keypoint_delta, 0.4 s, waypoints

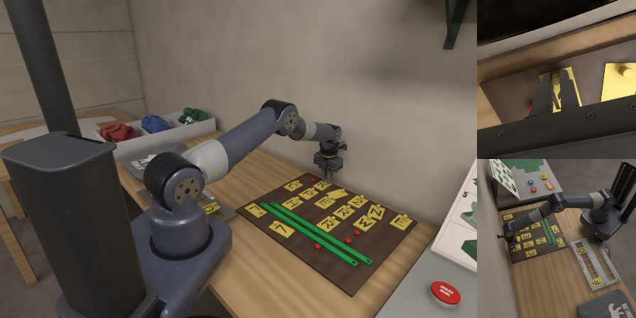R 375 597 988, 10 99 9, 64 0 -77, 12. Base. Camera 625, -1 45 89, 100 1 0

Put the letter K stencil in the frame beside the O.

R500490500504500496497500503 B500500500
